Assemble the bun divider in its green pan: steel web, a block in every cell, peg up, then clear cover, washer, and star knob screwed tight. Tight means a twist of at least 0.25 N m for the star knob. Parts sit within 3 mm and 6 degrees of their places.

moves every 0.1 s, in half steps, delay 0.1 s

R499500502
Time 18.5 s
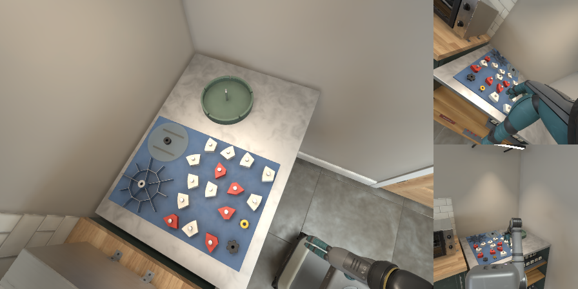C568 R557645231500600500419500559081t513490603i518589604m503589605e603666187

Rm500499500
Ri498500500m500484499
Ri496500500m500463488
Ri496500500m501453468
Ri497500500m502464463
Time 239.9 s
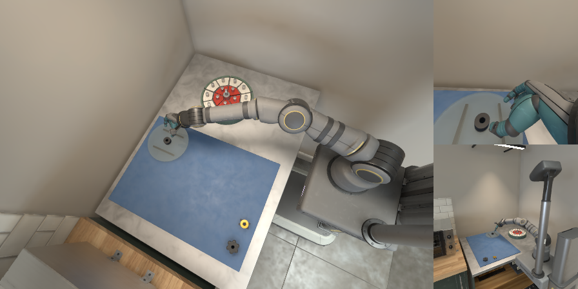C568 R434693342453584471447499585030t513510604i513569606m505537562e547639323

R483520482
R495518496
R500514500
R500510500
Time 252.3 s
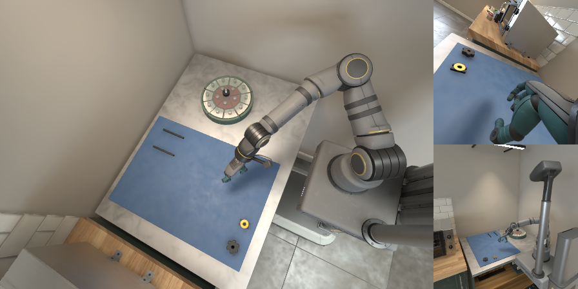C568 R503694289507599488414500449025t513513590i513566591m506536562e586629350

R510512404510454509500e439512480
R515512404511454510500e439512476
R517512396510454509500
R521514385507456511500
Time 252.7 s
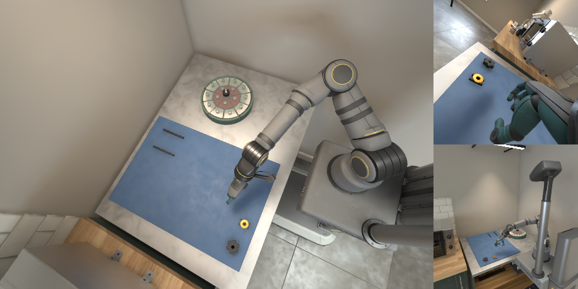C568 R505696273505600496430500428025t513513590i513566591m506536562e576630346

R524518384506464508500
R524524396504476508500
R519528422501486504500
R511526455499494502500
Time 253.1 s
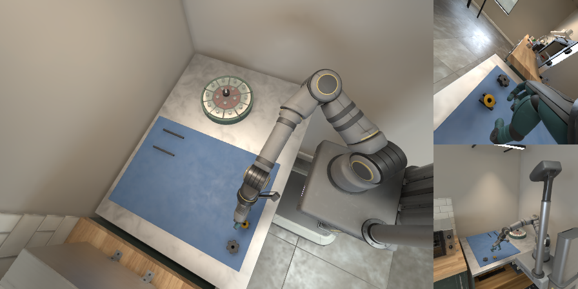C568 R508699255501600501448501415025t513513590i513566591m506536562e565630339

R504522482e484508491
R501516496e490512497
R501512503
R501508503
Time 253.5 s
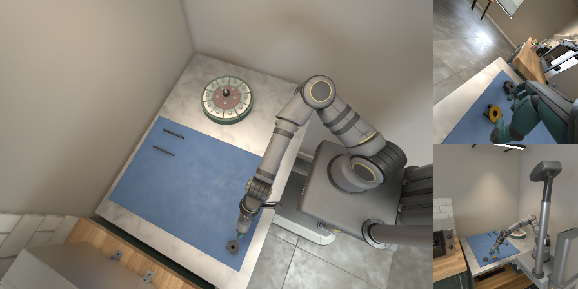C568 R509703249500600500450500413025t513513590i513566591m506536562e561630335

hold
R499502502
hold
hold
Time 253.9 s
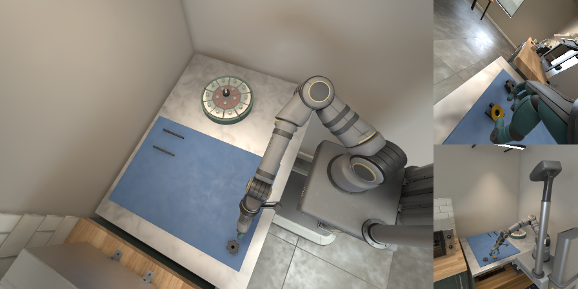C568 R509704249500600500450500413025t513513590i513566591m506536562e560630335

hold
R499514502
R499530502t500501500i500497500
R499536502t500504500i500495500
R500532500
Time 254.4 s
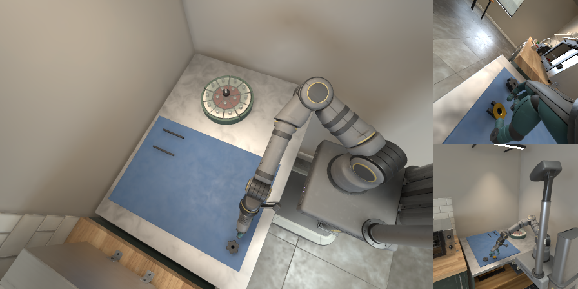C568 R509707249500600500450500414024t513514590i513564591m506536562e560631335

Rt501503500i501495500
Ri501495500
Rt501502500i501495500
Rt500502500i500495500
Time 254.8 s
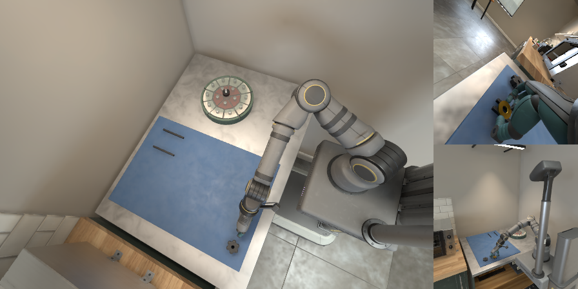C568 R509710249500600500450500414017t514517590i514558591m506536562e559632334

Rt499500500i500499500
Rt500502500i500498499m500500499
Rt500503499m500500497
Rt501505499i501496499
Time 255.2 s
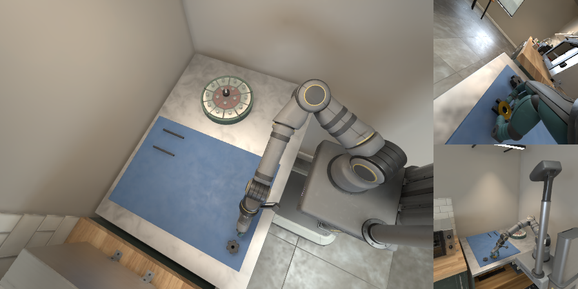C568 R509710249500600500450500414016t514518591i514557591m506536562e559632334

Ri501495499m500500497
Rt500503499m500500497
R500496500
R500490500m500500497
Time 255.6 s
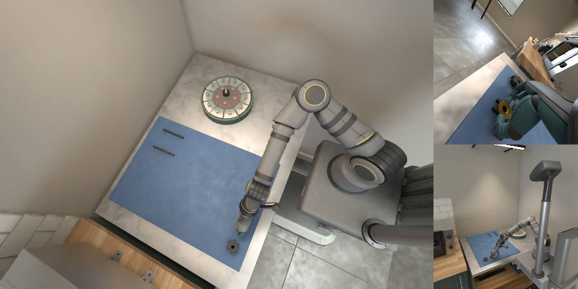C568 R509710249500600500450500414014t514520591i515557592m506536558e559632334

R500482500
R501476503
R501470503m500501499
R501460504
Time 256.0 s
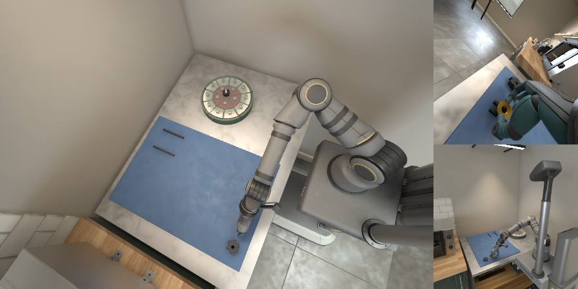C568 R509707249500600500450500414014t514520591i515557592m506536555e559631334

R495454522
R487450553500504500500e537506535
R478456587500512500500
R473464615499522497500
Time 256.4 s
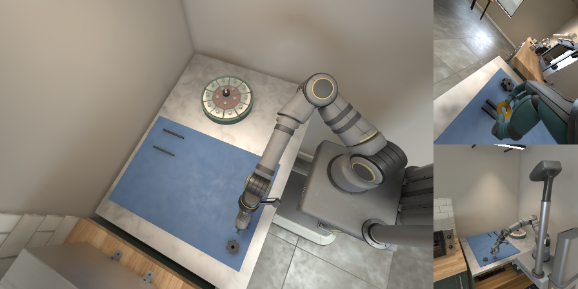C568 R508700254500600501449500414014t514520591i515557592m506537555e562630337

R474474630499532497500
R476480637497540497500
R479482640499546497500e582490538
R482482639499548497500
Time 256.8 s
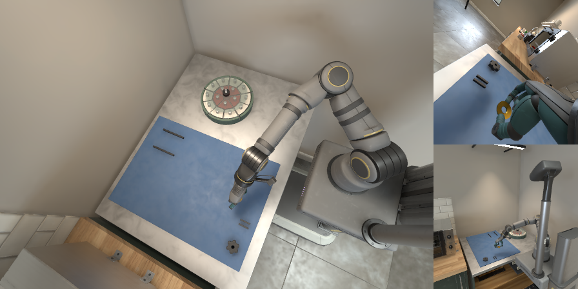C568 R504696275501600499434500425014t514520591i515557592m506537555e574630345

R485484640499550497500
R488484639497550497500
R490484640496550499500
R490484638498550499500e561488507
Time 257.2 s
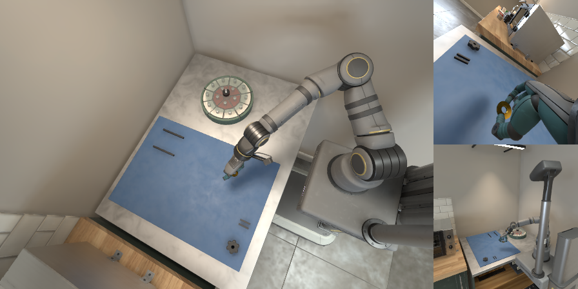C568 R501693297502600497416500446014t514520591i515557592m506537555e587628350

R490484638498548499500e553492505
R491484636498548499500e546494502
R491484636496548499500e538492500
R494484635496550499500e530488497
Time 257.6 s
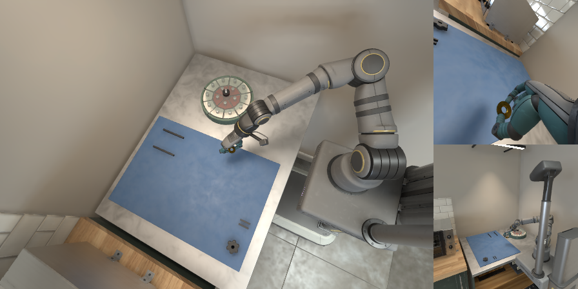C568 R500691320501600495404499471014t514520591i515557592m506537555e597627351

R494484635498550499500e524490497
R494482633498550499500
R492482632498550499500
R493484630498550499500
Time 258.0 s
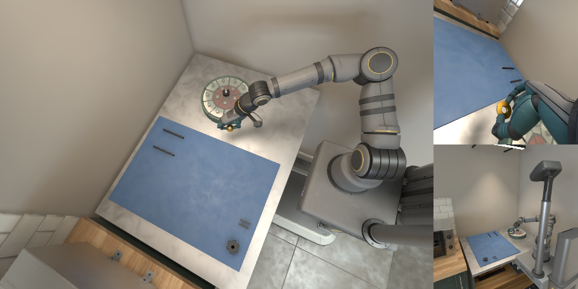C568 R499688342500600493400500499014t514520591i515557592m506537555e601625351

R493484630497548501500
R492484632497548501500e491502501
R492482632497544501500e486510504
R493484630497538501500e479520508
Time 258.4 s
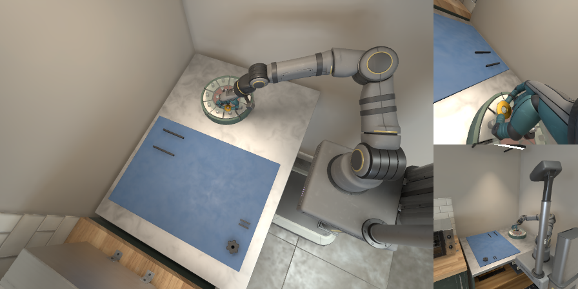C568 R497685363497600491404500526014t514520591i515557592m506537555e601624350

R495488616499526502500e478526510
R496494596
R497502566502506501500
R497510535
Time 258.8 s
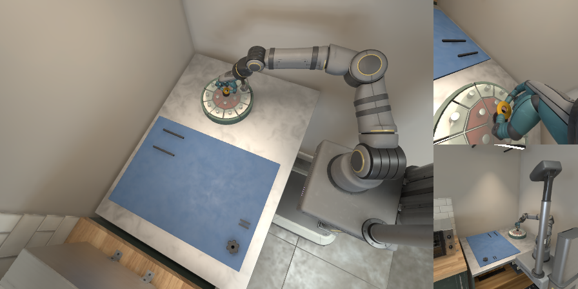C568 R496684382496599490408500540014t514520591i515557592m506537555e597628352

R498516514
R499516504
R500512500
R500508500
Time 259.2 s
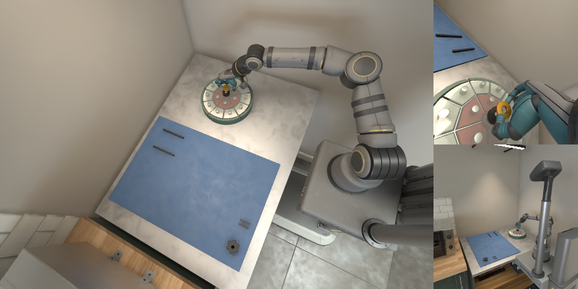C568 R496686385495599491409500540014t514520591i515557592m506537555e596631353

hold
hold
hold
R498502499499502497500
R497504501492500491500
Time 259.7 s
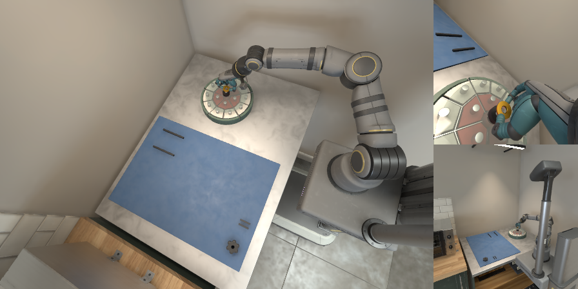C568 R496687385495599491409499540014t514520591i515557592m506537555e596631353

R497508503489500484500
R497508503488500486500
R497508503
R499506504
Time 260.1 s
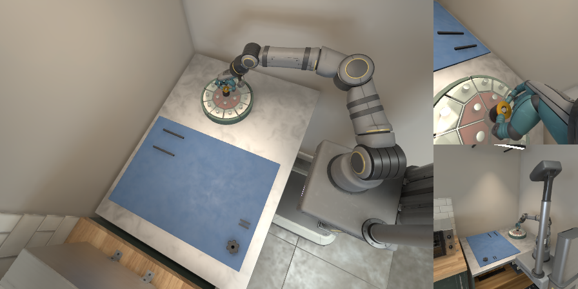C568 R496688385502599485409508540014t514520591i515557592m506537555e592633352

R499504504
R499504504
R497504501
R497504501
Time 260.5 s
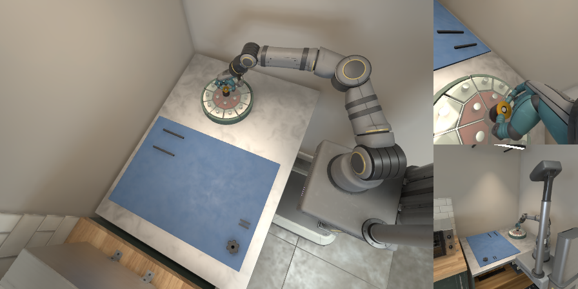C568 R496689386503599485409509540014t514520591i515557592m506537555e590633353

R497502501
R497502501
R499502502
R500504500
R500506500
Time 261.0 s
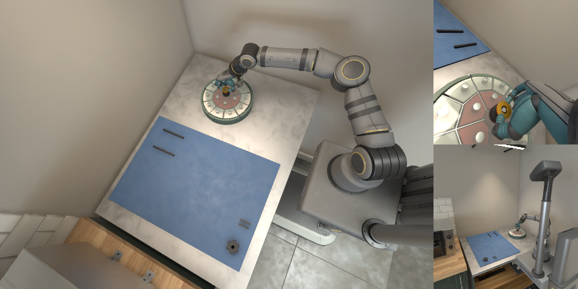C568 R495690386503599485409509540014t514520591i515556592m506537555e590634353

R500510500
R500512500
R500514500
R500514500
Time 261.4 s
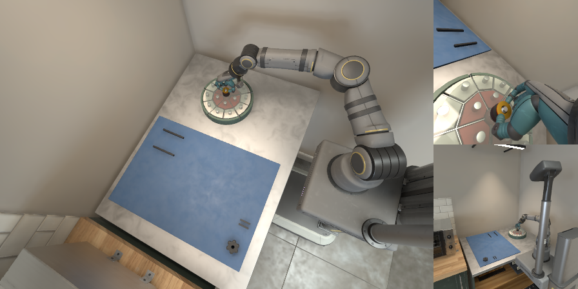C568 R496691386503599485409509540014t514520591i515556592m506537555e590634353

R500514500
R500512500
hold
R500500500
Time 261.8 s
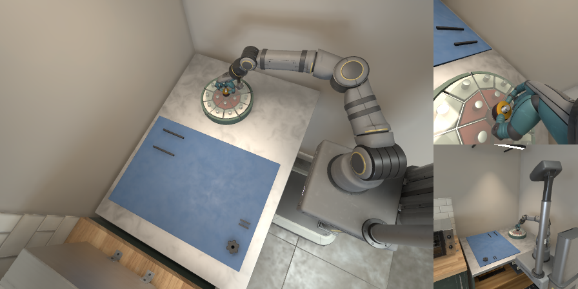C568 R495693386503599485409509541014t514520591i515556591m506537555e590635353

hold
hold
hold
hold
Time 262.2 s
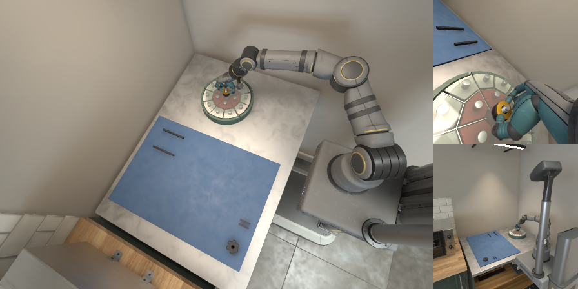C568 R495693386503599485409509540014t514520591i515556591m506537555e590635353

hold
Rt499503499m500500499
Rt500502500i500498502
Rt500497507i498508511m500500501
Rt499484513i497523514m500500505
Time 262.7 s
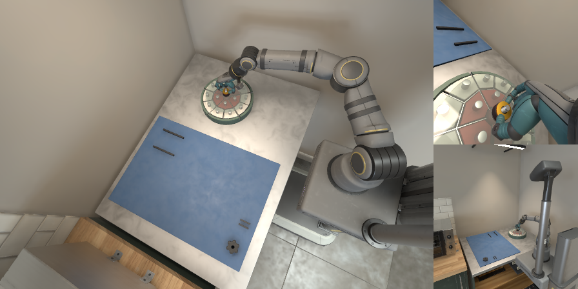C568 R495692386503599485409509540015t514519592i515556592m506537554e590635353

Rt499474511i497530511m500499507
Rt499475505i498533506m500499506
Ri499532501m499500504
hold
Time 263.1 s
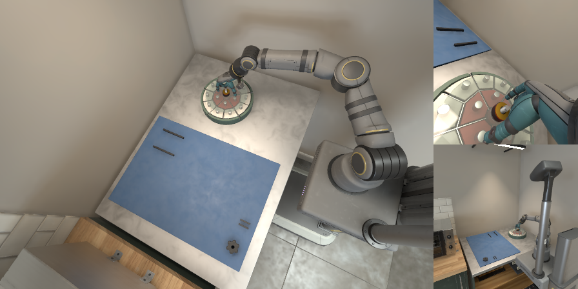C568 R495692386502599485409508540053t513494604i512583606m506536561e590635353

Rt500497499i501506498
Ri501505498
Ri501505498
R499494497t500508501i501497501
R497476489t500514501i500491501
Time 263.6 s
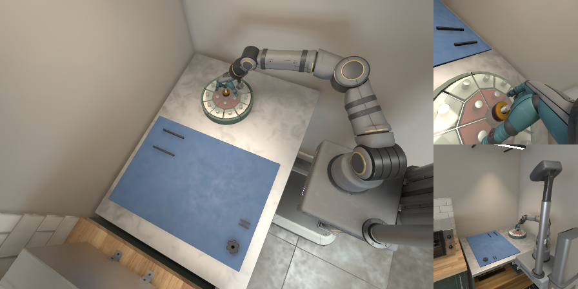C568 R496692386502599485409508541060t513490603i513587605m505537562e590635353

R492462468t500515501i500488501
R485462430t500511500i500491499
R478476394503498499500i500496498
R475492370t500504500i500504499e499446477
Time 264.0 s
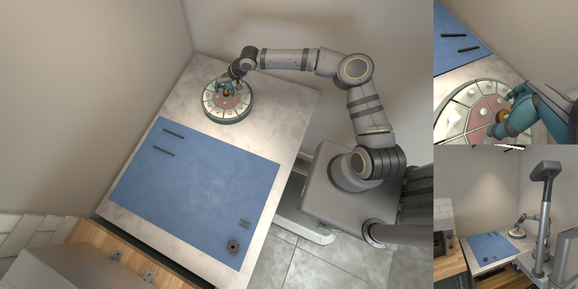C568 R494687379503599485409509541037t513506604i513573606m505537562e591631352

R473502363504496501500t500507500i500498501m501500499e492448474
R472506360504496501500t500501500i500498500m501500500e482450471
R472506360504496501500t500503500i500493500m500500499e473450466
R474508361504498501500t500504500i500493500m500500497e466452462
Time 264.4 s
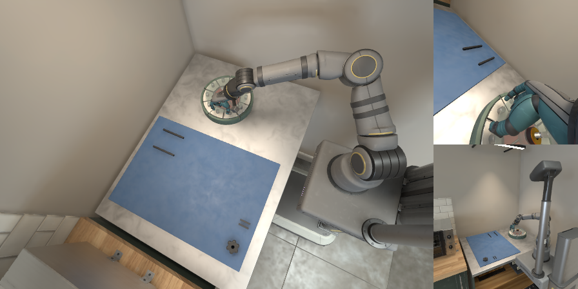C568 R490687357503599488408508539032t513510604i513572606m506537562e590622347

R477508360504498501500t500498500i500499500m500500501e462456456
R477506360504498501500
R479506360504496501500m500500502
R480506361
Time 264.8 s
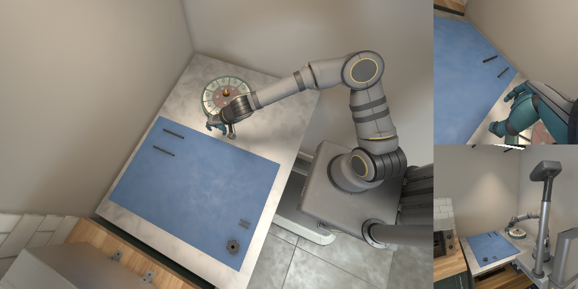C568 R486689334503600491408506538031t513509605i513570606m505537562e584614340

R485506360504498501500e451474450
R487506359504498501500
R492506358
R494506359504496501500
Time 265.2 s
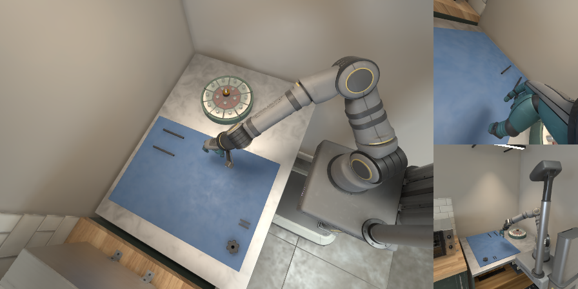C568 R483690311502600493407505537033t513508604i513570606m505537562e575609332

R499506361e450496448
R504504360504498501500e450502448
R508506360504498501500
R515506360
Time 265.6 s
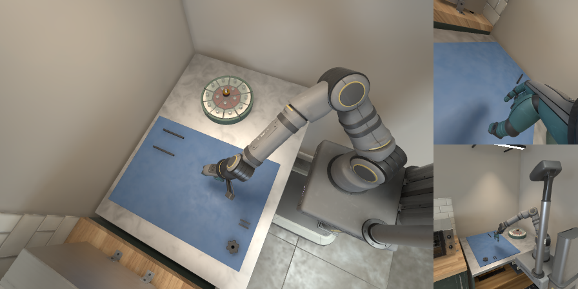C568 R483691288502600495407503536033t513508604i513570606m505537562e567608323

R520506361504498501500
R528506364504498501500
R534504366504496501500e459512434
R540504366504496501500e461516432
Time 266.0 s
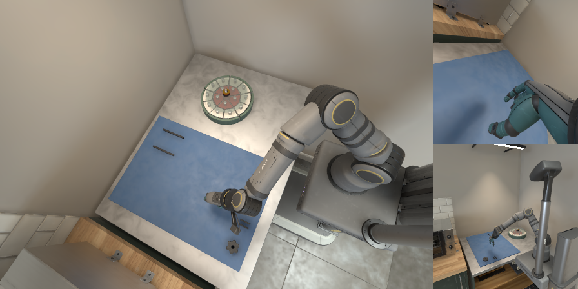C568 R486692265501600497406502535033t513508604i513570606m505537562e559608312

R544506367
R549508369504498501500
R547512376
R543518396
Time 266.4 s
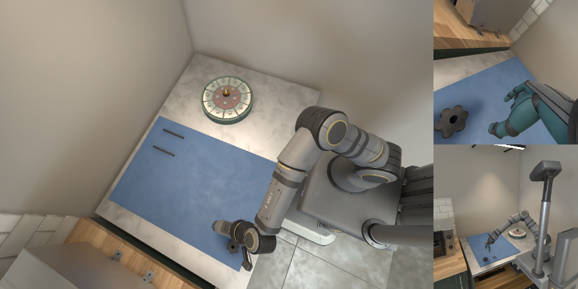C568 R493693243500600500406501534033t513508604i513570606m505537562e553611301

R531522426
R520524458
R510522482
R503518497
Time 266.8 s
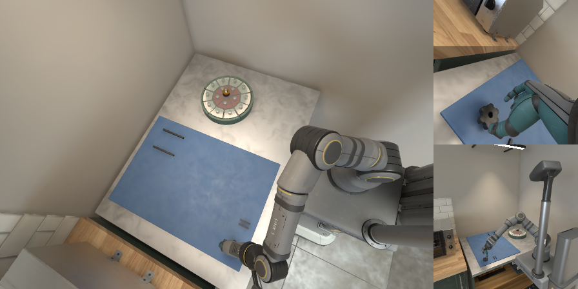C568 R498697231500600500406500534033t513508604i513570606m505537562e550615290

R499512502
R499508502
hold
hold
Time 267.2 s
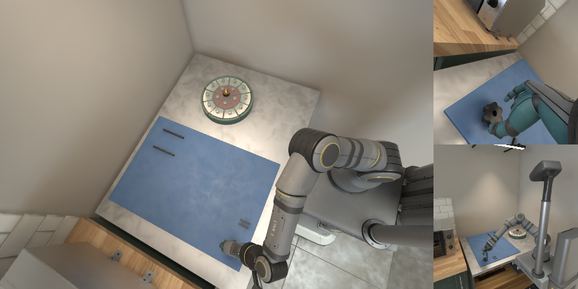C568 R498699230500600500406500533033t513508604i513570606m505537562e549616289

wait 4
R501498504
hold
hold
hold
R501516504500498500500e492512504
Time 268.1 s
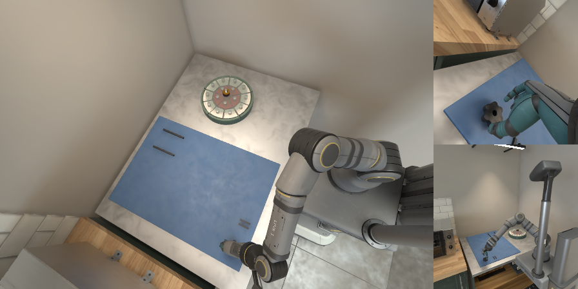C568 R498699231500600500406500533033t513508604i513570606m505537562e549616289

R498532506t500503500i500498500
R498540506t500505500i500496500
R499534504500498500500t500505500i500496500
R501522503t500505500i500495500
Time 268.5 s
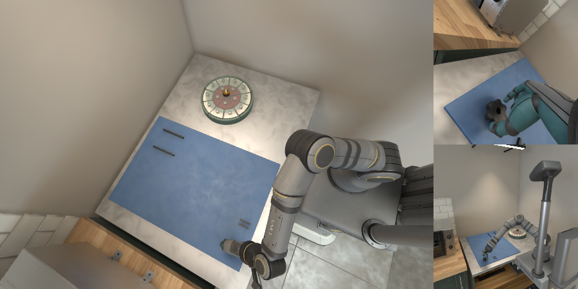C568 R498704231500600500405500533029t513511605i513568606m505537562e547618290

Rt500504500i500495500
Rt500504500i500495500
Rt499500500i500497500
Rt500503499i500496499
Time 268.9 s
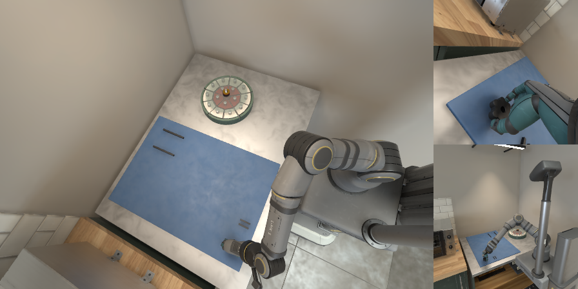C568 R498706231500600500405500532023t513515605i513564606m505537562e547619289

Rt500504499i500495499m500500497
Rt500505499
Rt500505500i500496500
Rt500505500m500500497
hold
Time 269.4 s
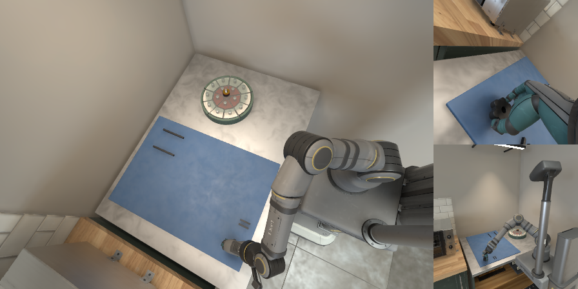C568 R498706231500600500405500532021t513516604i513562605m505537560e547619289

Rt501506499i501495499
hold
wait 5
R499472504
R496448511
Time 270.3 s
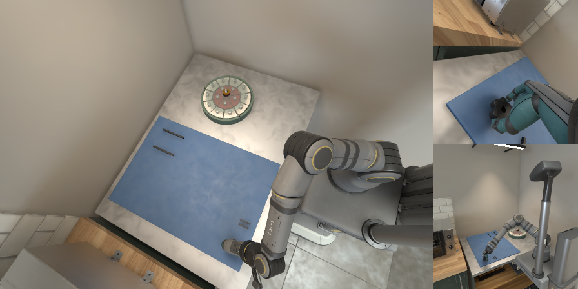C568 R498706231500600500405500532021t513516604i513562605m505537557e547619289

R484432543
R470434579e531460561
R456448610
R452464625500502500500t499505499i500494499m500500499
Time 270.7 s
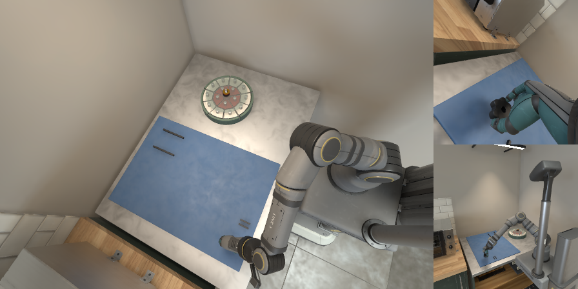C568 R496698236500600500405500532020t513516604i513562605m505537557e550614294

R452474634t500506499i501493499m500500498
R455480637t500508499i501492499
R461480639500502500500t501509499i501491499m500500498e538484569
R466484641t501510498i501490498m500500498e539490568
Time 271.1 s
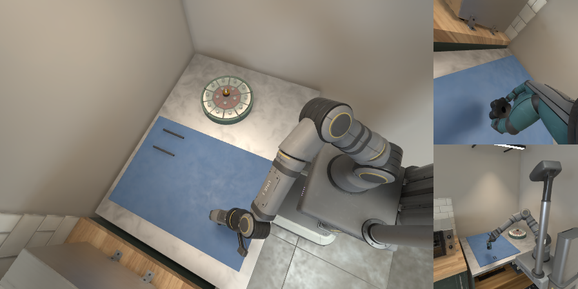C568 R488692257500600500406500533020t513516604i513561605m505537556e556609306

R472484642t501511498i501489498
R477484642500502500500m500501498
R484482644
R489482644502502501500
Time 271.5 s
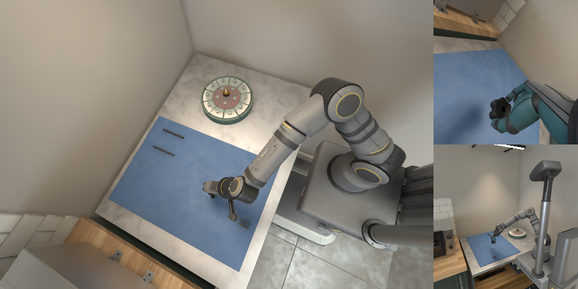C568 R483690280500600500406500533020t513517604i513561605m505537554e563607317

R497484644e551496550
R501484644500502500500e549502550
R508484644500504500500e551504550
R509482644
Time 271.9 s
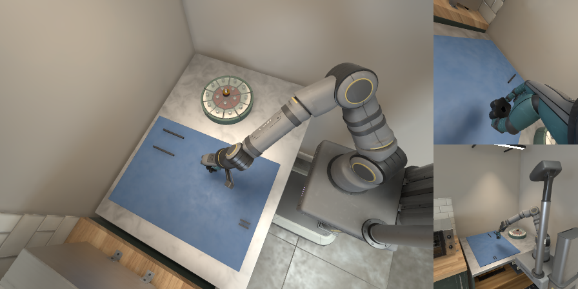C568 R481687303500600501406500534020t513517604i513561605m505538553e572606325

R515484642
R518484643
R523482642500502500500e550520546
R525482641e550526548
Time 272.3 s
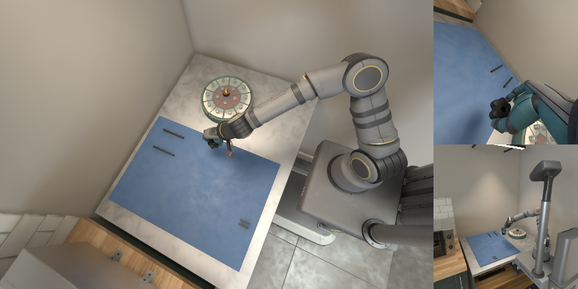C568 R483685327500600500407500536020t513517604i513561605m505538553e580607332

R528482640e548532547
R530482640501502498500e544534544
R532480639e541538543
R534480640e537540540
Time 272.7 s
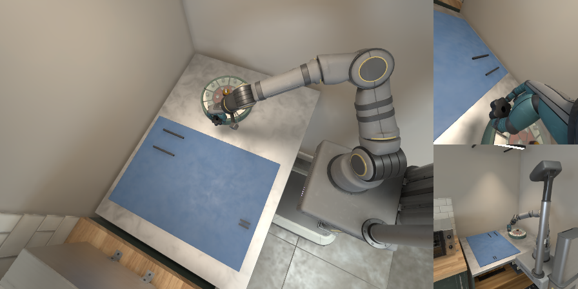C568 R488682350501600500407501536020t513517604i513561605m505538553e588612340

R534480640502502501500e532542536
R535482636e525544533
R530486619
R525492597500502500500
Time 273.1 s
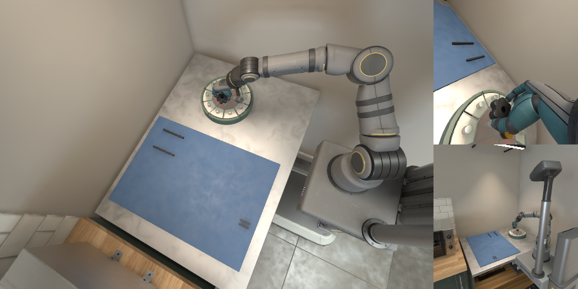C568 R493679372501600501407501537020t513517604i513561605m505538553e593619346

R515504562
R506512532
R501514511
R499514502t501507499i500493499
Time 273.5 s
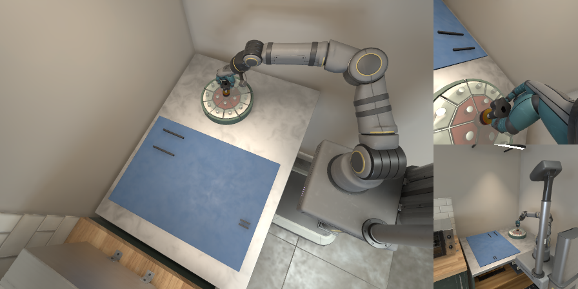C568 R497679385501600500407501538020t513517604i513561605m505538553e594624349

R500510500t501504499i500496499m500500501
Rm500500502
hold
Rt500505500m500499502
